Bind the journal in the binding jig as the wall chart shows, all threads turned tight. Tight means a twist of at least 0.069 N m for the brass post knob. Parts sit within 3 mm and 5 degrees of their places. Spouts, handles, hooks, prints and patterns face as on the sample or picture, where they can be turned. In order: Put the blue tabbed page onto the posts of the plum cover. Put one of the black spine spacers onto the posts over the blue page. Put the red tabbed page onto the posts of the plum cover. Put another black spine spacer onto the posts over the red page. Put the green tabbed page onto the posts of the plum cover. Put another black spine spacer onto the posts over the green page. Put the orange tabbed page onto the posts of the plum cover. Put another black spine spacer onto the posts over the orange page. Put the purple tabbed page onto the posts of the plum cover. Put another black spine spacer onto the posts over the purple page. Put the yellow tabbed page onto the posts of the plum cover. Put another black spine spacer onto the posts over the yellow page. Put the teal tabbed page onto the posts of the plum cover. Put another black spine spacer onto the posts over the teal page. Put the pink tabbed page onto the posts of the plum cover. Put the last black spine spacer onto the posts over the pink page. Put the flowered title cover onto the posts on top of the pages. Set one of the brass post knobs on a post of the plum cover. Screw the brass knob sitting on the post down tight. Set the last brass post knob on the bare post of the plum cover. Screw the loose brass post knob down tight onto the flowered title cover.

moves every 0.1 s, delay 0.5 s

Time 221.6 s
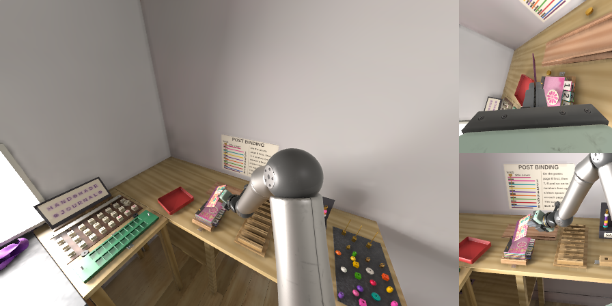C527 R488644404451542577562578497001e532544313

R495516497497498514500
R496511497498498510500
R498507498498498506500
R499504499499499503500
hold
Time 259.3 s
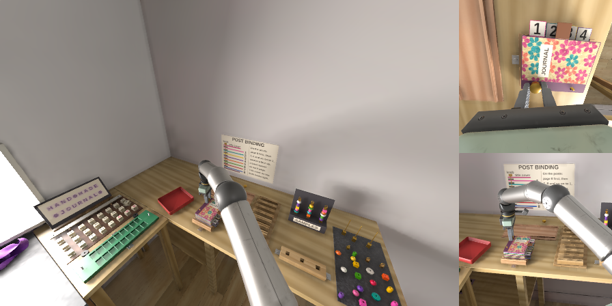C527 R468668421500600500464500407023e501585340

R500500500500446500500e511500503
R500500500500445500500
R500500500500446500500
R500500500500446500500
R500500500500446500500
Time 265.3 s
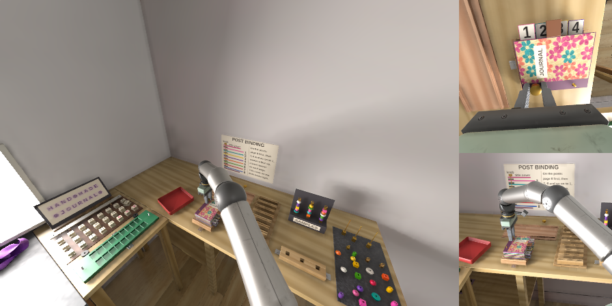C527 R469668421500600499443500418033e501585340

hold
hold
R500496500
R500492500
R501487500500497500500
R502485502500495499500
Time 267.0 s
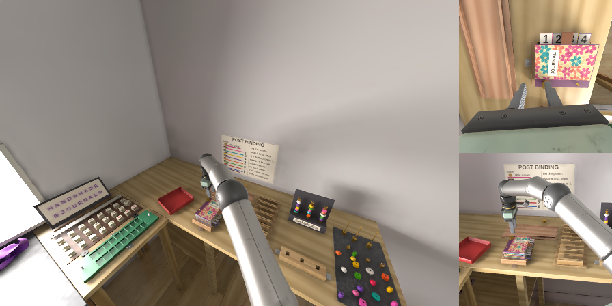C527 R476658427505600504466506406038e504585341

R521508516502483496500
R519506515503483495500
R517506514503483495500
R517506513503483496500
R517507513503483496500
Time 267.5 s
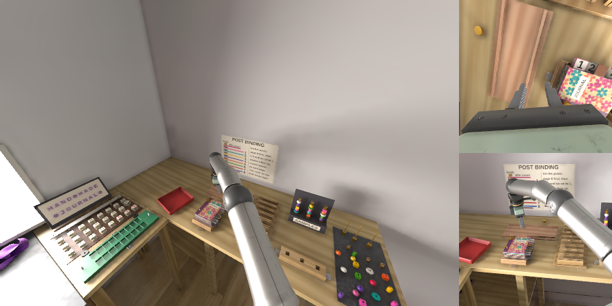C527 R491662439511599510497510401038e509595346

R515505512503483496500
R514505511503483496500
R516505512503483496500
R515506512503483496500
R513506511504483495500
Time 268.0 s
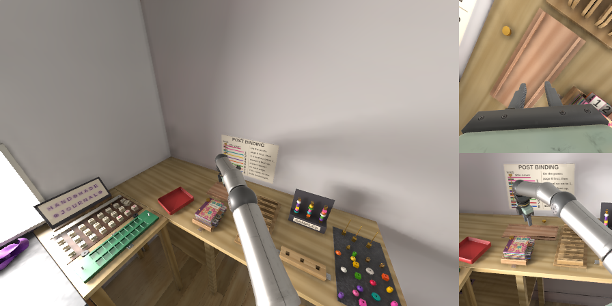C527 R500665446515597519527514405038e513596348

R513505510504483495500
R513505510503483496500
R514505511503483496500
R513505510504483496500
R512504509504483496500
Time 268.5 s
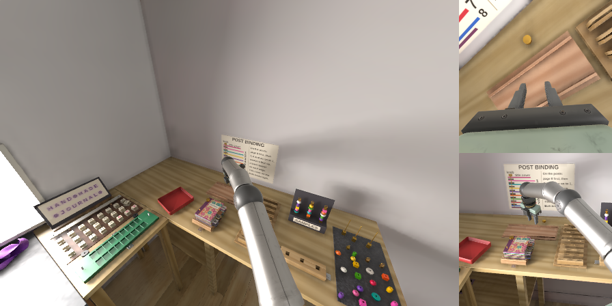C527 R508668453514595529558516420038e518594349

R513504509503483496500
R512505509503483496500
R512506509503483496500
R512505509503483496500
R511504509504484496500
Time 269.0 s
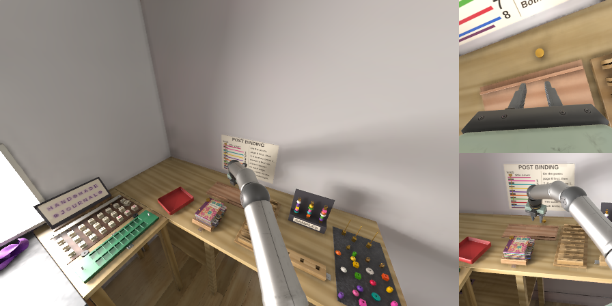C527 R515671458511591540582514445038e524593349

R511503509504484496500
R512504509503483496500
R512505509503483496500
R510505508504484496500
R509503507503486496500
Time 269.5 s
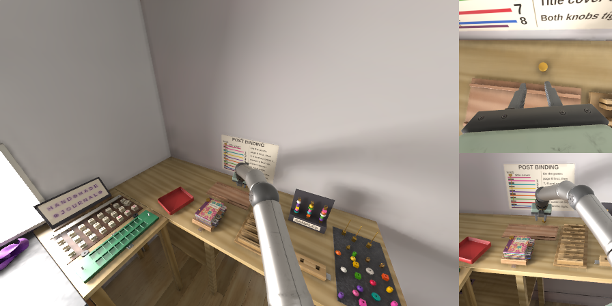C527 R522674464503587548597509478038e532594350

R507503505502490497500
R504502503502493499500
R502501502
R501501500500499500500
hold
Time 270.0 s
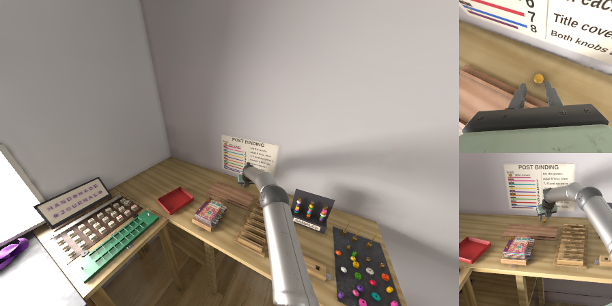C527 R528676468495585553600502506038e542599351

R500499500
hold
hold
hold
R500502501
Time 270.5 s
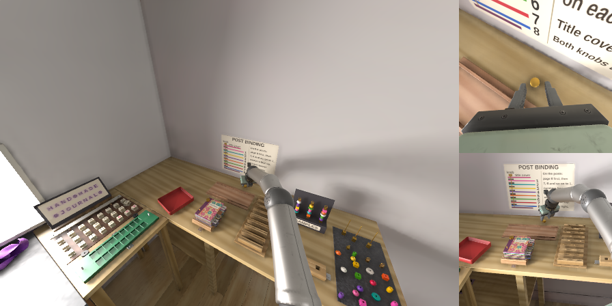C527 R529677469491584554599500515038e544601352

R499504503500501500500
R498507506
R498509507500501500500
R499511507
R499509506500501500500
R500506504
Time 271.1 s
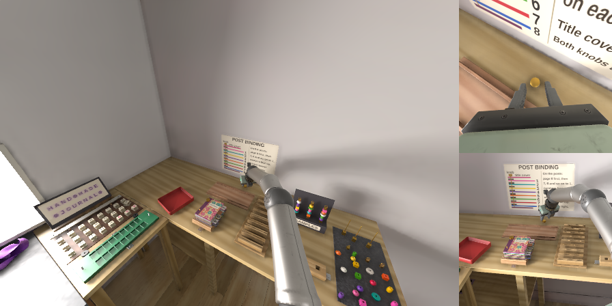C527 R529677470492584554599500515038e543602352

R500504502
hold
hold
R499500500500500500462
hold
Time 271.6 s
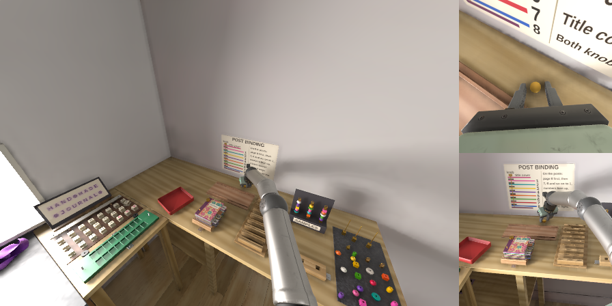C527 R529682473493584554599500513038e540611354

R500500500
hold
hold
hold
R500497500
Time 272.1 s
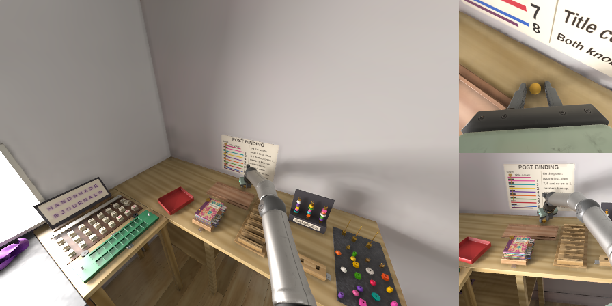C527 R528682473493584554599500513023e540612354

R499492498
R496486493499498499500
R491481489498495498500
R484480483496492498500
R479482478495490499500
R475485476495489499500e505473491
R473489475496488498500
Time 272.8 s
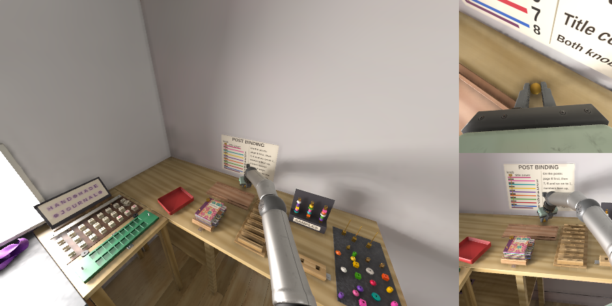C527 R528680473492584554599500514022e541608353

R471491473496487497500
R469491470497486497500
R467491468498484497500
R466491467499484498500
R464492466499484500500
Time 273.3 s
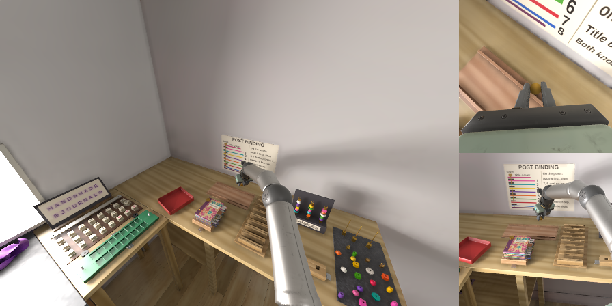C527 R517671462487588546595499530022e542592349

R463493464500483501500
R464493464501482502500
R463492464501483503500
R463493464501483503500
R463493464501483504500
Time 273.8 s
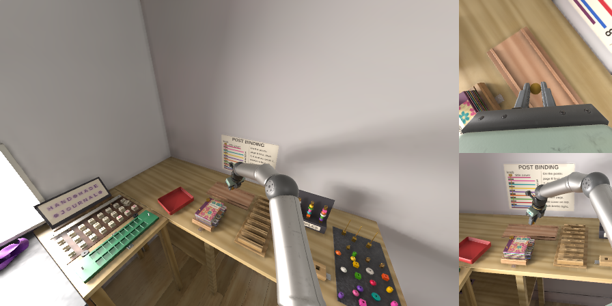C527 R498666442478590537581495559022e542578343

R463493464501483505500e512498497
R463494465501484505500
R465495467501485505500
R468495469501486505500
R477496477500489504500
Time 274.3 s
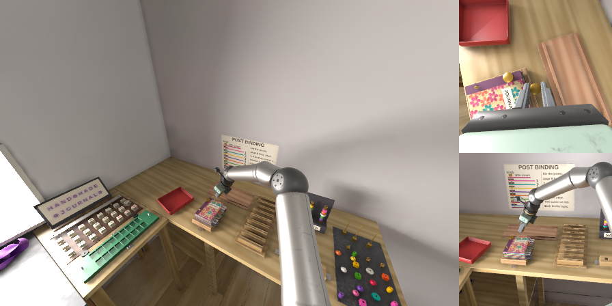C527 R477662422462588530557497582022e545570338

R486497486500493503500
R494499494
R498500498
hold
hold
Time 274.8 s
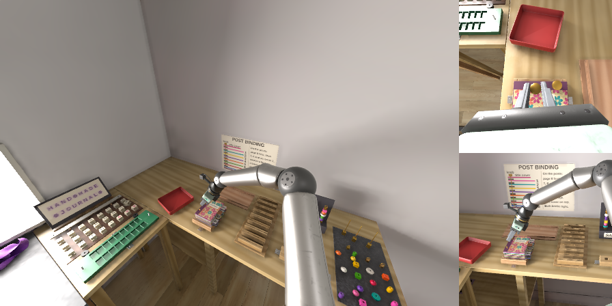C527 R460659406449584520535499594022e549570337

hold
R500503501
R500506501
R500509500
R500511500
R499510500
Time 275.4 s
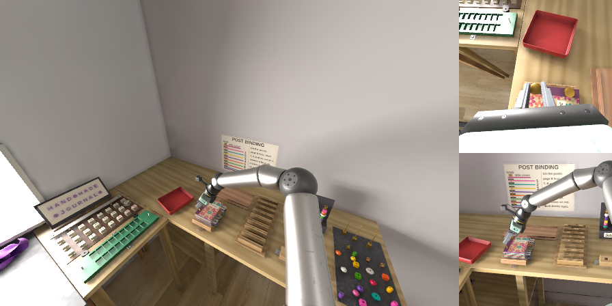C527 R458658403447583518531500595022e549570338

R499508500
R500507500
R500506500
R500504500
R500502500
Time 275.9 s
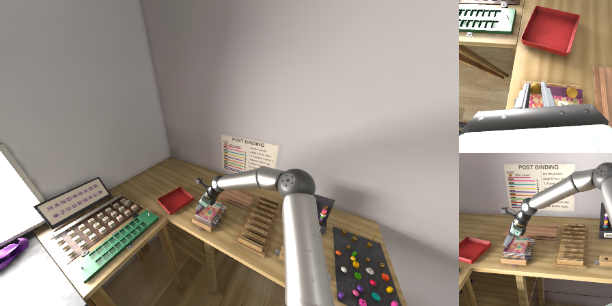C527 R458663404447583518531500595022e549573339

hold
hold
R500500500500500500510
hold
hold
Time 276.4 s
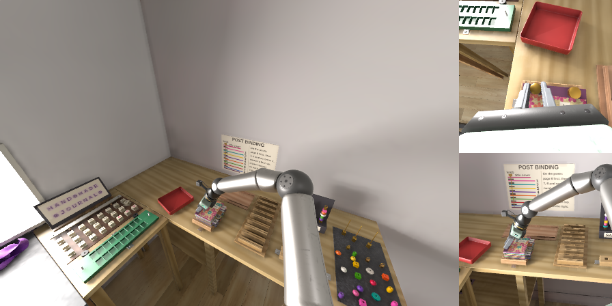C527 R458666404447583518531500595022e548574340

hold
R500500500500499499500
R500500500500497497500
R500501500500495494500
R501501500500492490500
R501500500499489487500
R500500500499488486500
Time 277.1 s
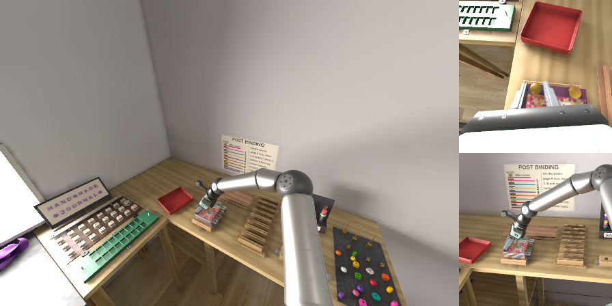C527 R458666404447583517531500595032e548574340

R500501500499488486500
R501501499499488485500
R501501500499488485500
R501501500499488486500
R501501500499488486500
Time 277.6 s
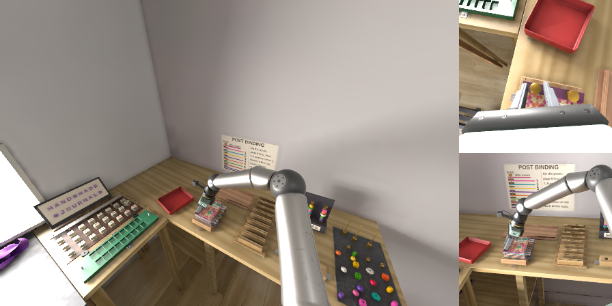C527 R458666404460591510516497599032e540575341

R501501499499489486500
R500500499500491489500
R501500500500494492500
R500500500500497496500
hold
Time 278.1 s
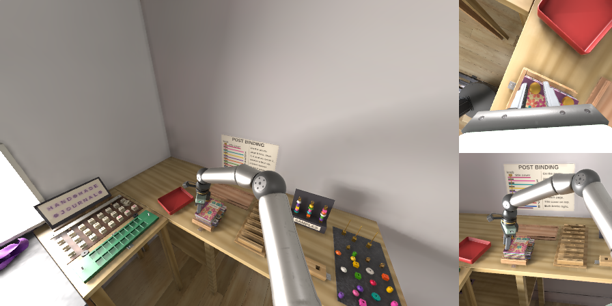C527 R459666403484599501492497600032e526578343

hold
R500500500500500500487
hold
hold
hold
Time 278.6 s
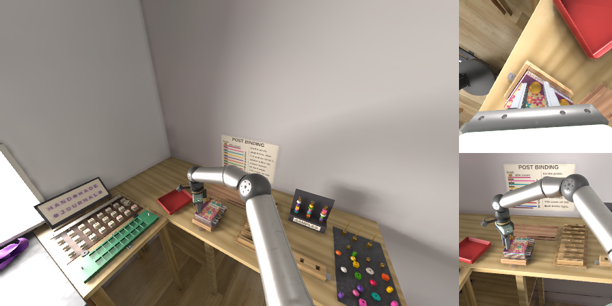C527 R459666403500600500480500598032e520579343

hold
R500501500500500500495
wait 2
R500501501500523500500
R500501500500546500500
R500501500499554499500e491496496
R500501500499554500500
R500501500500555500500
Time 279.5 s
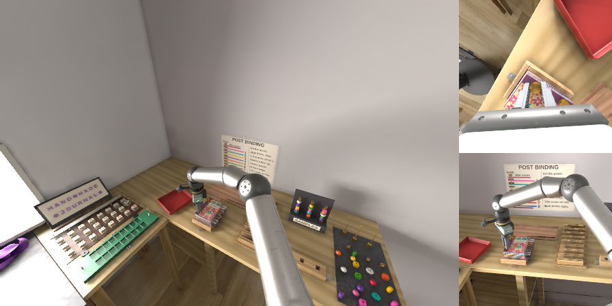C527 R459666403500600500479500598023e520579343

R500501500500555500500
R500501500500555500500
R500501500500554500500
R500501499500554500500
R499501499500555500500e490497495
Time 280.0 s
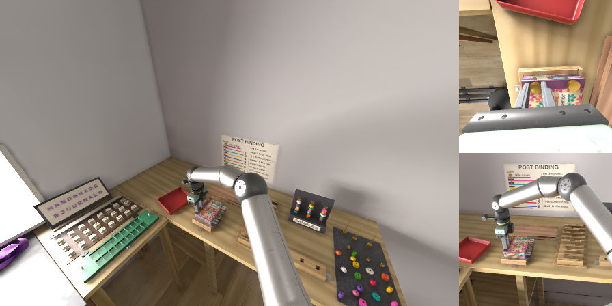C527 R459667403500600500569500572023e515576340

R499501499499555500500
R499501500499555500500
R499501500500554500500
R499501500501554500500
R499501500500554500500
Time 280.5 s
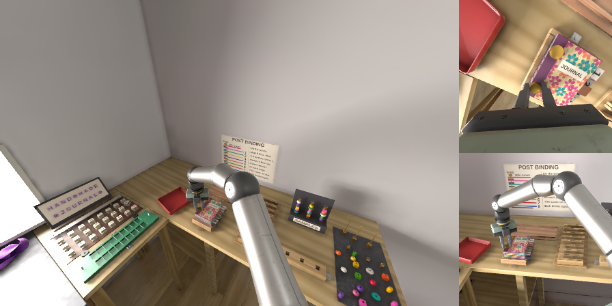C527 R459667403500600500599500487023e508573336

R499501500500554500500
R499501500501555500500
R499501500501551500500
R499501500500531500500
R499501501500511500500
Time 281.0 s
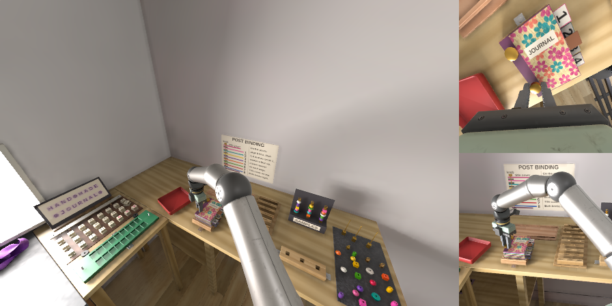C527 R459667403500600500538500408023e501572333

hold
hold
R500500500500500500500
hold
hold
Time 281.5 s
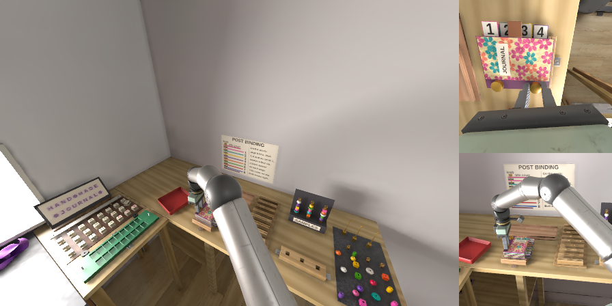C527 R459667403500600500460500408023e496572330

hold
R499501500500476500510
R499501500500452501500
R500501500500445501500
R501500500500446500500
R500500500500446500500
R500500500500445500500
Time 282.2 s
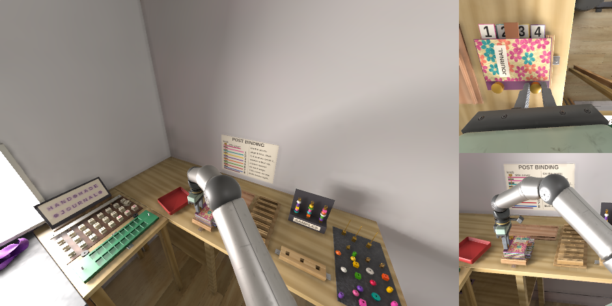C527 R459667403500600500473500404033e497572330

R500500500500445500500
R500500500500446500500e515504508
R500500500500446500500
R501500500500445500500
R500500500500445500500
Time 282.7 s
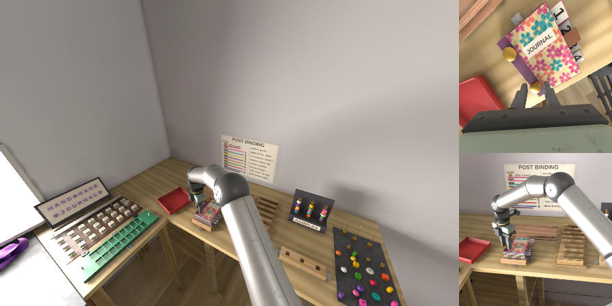C527 R459667403500600500570500428033e503572333

R500501500500445500500
R500500500500446500500
R500500500500446500500
R500500500500445500500e513508508
R500501500500445500500
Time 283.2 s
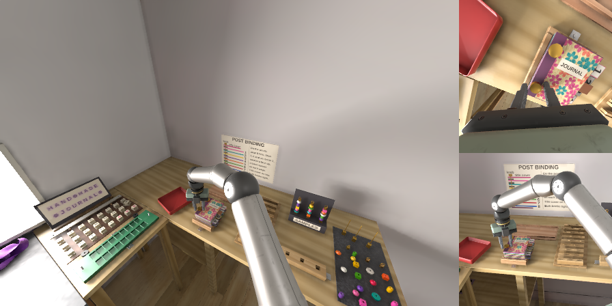C527 R459667403500600500594500535033e510574337

R500500500500446500500
R500500500500446500500
R500500500500445500500
R500500500500445500500
R500500500500446500500e511510507
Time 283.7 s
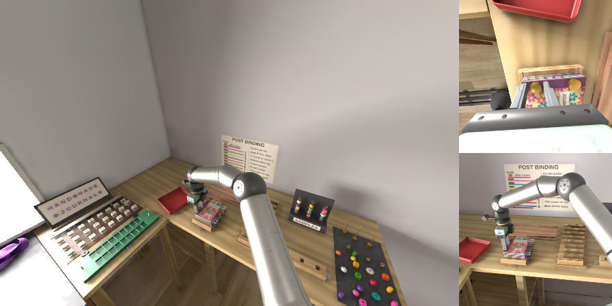C527 R459667403500600500528500596033e517577341

R500500500500446500500
R500500500500445500500
R500500500500445500500
R500501500500446500500
R500500500500446500500
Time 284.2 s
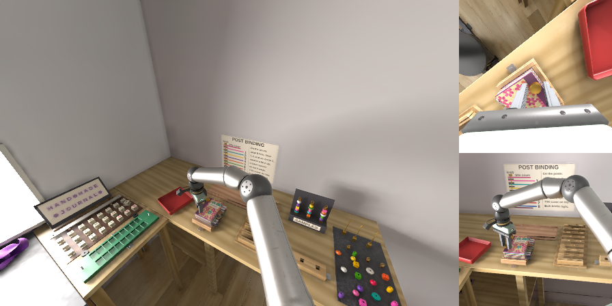C527 R459667403500600500424500565033e522582344

R500500500500445500500e509511505
R500500500500453501486
R500500500500492501500
R500500500500533500500
R500500500500551500500
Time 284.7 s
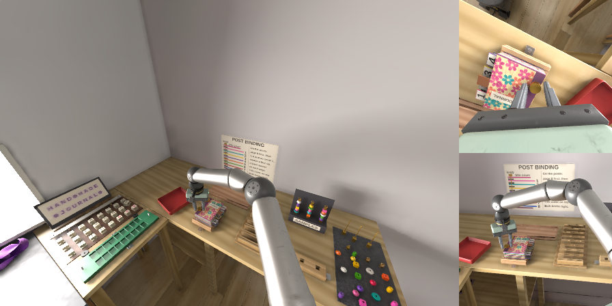C527 R459667403500600500403500477033e526586347

R500500500500555500496e494492496
R500500500500555500500
R500500500500555500500
R500500500500554500500
R499500500500555500500
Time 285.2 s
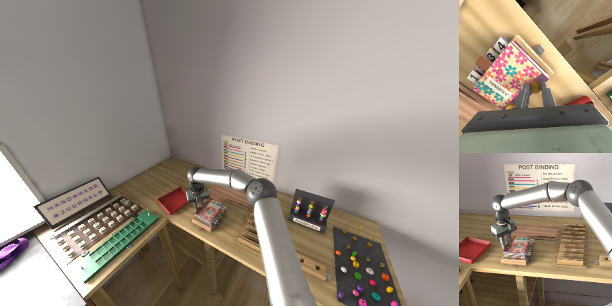C527 R459667403500600500400500493023e526586347

R499500500500555500500e492493496
R499500500500555500500
R500500500500554500500
R500500500500554500500
R500500500500555500500
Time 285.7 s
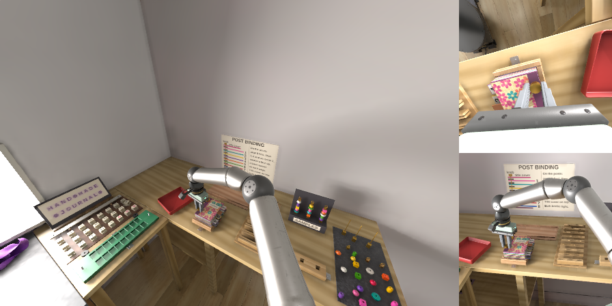C527 R459667403500600500436500577023e522581344

R499500500500555500500
R499500500500554500500
R500500500500554500500e491496495
R500500500500555500500
R500500500500555500500
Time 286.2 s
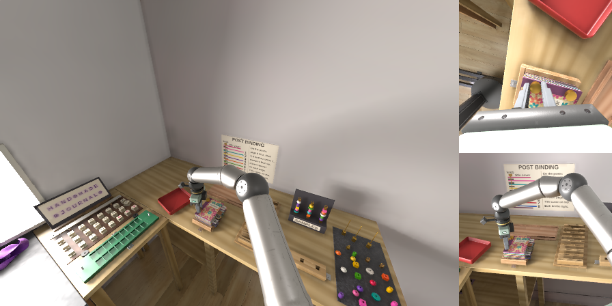C527 R459667403500600500534500594023e516577341

R500500500500554500500
R500500500500554500500
R500500500500555500500
R500500500500555500500
R500500500500555500500e490498495
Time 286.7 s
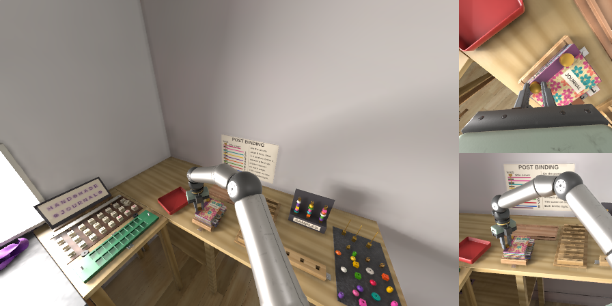C527 R459667403500600500598500518023e510574337

R500500500500554500500
R500500500500554500500
R500500500500555500500
R500500500500555500500
R500500500500551500500
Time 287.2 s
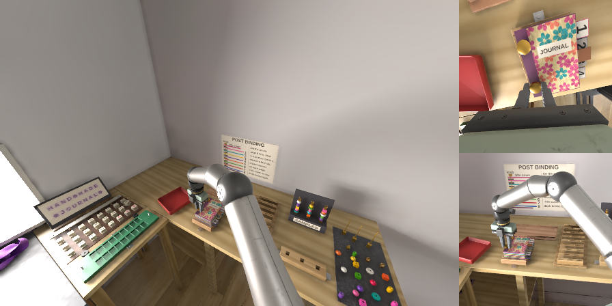C527 R459667403500600500565500424023e504572333

R500500500500531499500
hold
R500500500500501500500
hold
R500500500500496500510
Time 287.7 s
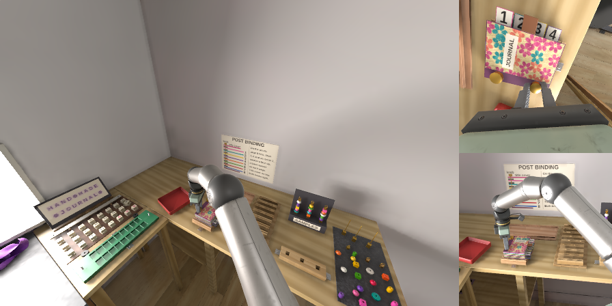C527 R459667403500600500469500405023e497571330

R500500500500477500500
R500500500500456500500
R500500500500447500500e516500508
R500500500500446500500
R501500500500446500500
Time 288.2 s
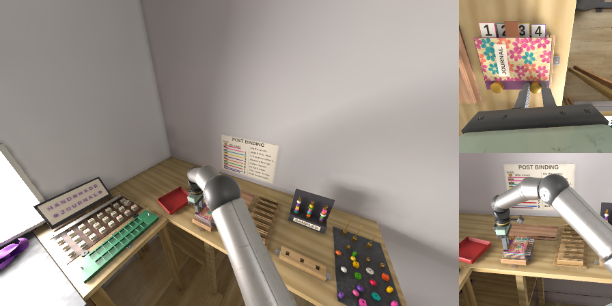C527 R459667403500600500462500407033e496571329

R500500500500445500500
R500500500500445500500
R500500500499446500500
R500500500499446500500
R500500500500445500500
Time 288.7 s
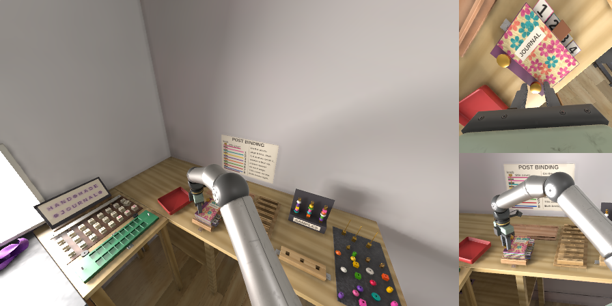C527 R459667403500600500553500415033e503572333

R500500500500445500500
R500501500500446500500e515506508
R500501500500446500500
R501500500500445500500
R500500500500445500500
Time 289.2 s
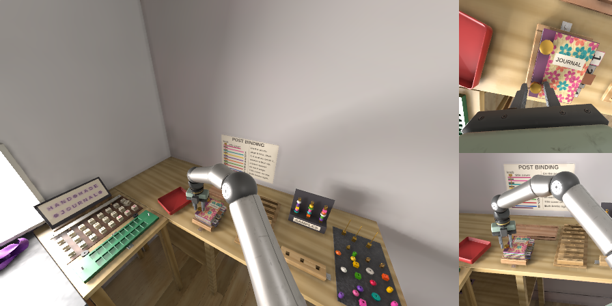C527 R459667403500600500599500514033e509573337

R500500500500446500500
R500500500500446500500
R500500500500445500500
R500500500500445500500e512510507
R500500500500446500500
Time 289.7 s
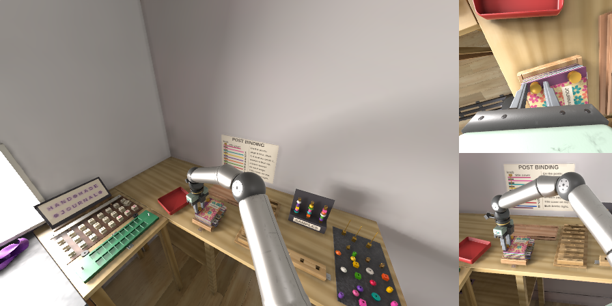C527 R459667403500600500547500588033e516577340

R500501500500446500500
R500500500500445500500
R500500500500445500500
R500500500500446500500
R500500500500446500500e509511506
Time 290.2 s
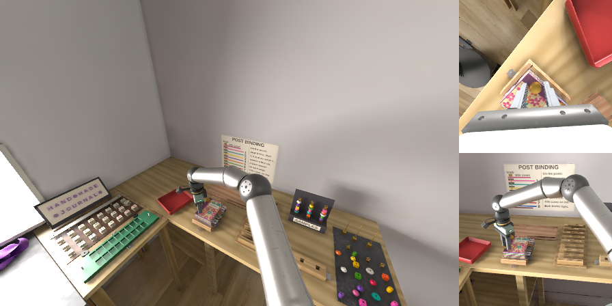C527 R459667403500600500447500585033e522581344

R500500500500445500500
R501500500500445500500
R499500500500453500486
R499500500500492500500
R500501500500533500500e498496498
